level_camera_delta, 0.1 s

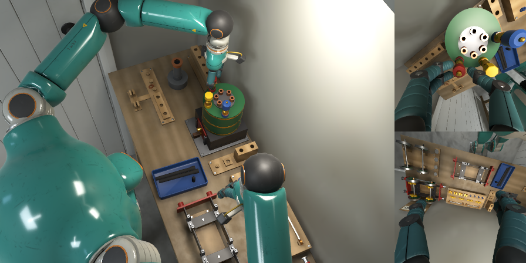R 124 873 273, 1 100 0, -61 1 80, 126, tips 0 -75 146, 12 74 147, -12 74 147. L 69 1025 754, -2 100 1, -26 0 -97, 25, tips 0 22 146, 12 -21 147, -12 -21 147. Base. Camera 1277, 2 87 48, 100 -2 0

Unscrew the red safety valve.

R500500500i500500500m500500500 L499501501499556500497t500497500i500503500m500503500
